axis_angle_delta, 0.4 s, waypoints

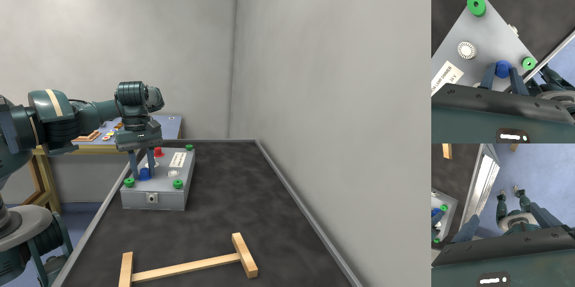R 283 51 1301, 0 0 -100, 0 -100 0, 110. L 271 349 1155, 16 -4 -99, -23 -97 0, 32. Base. Camera 778 105 1457, -65 66 -37, 70 71 3

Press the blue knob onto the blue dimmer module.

right position: 0.1 0.1 0.0
left position: -0.4 0.4 4.6; rotation: -0.81 -0.57 0.10 0.8; gripper: 6.9
base: 0.0 0.0 0.0
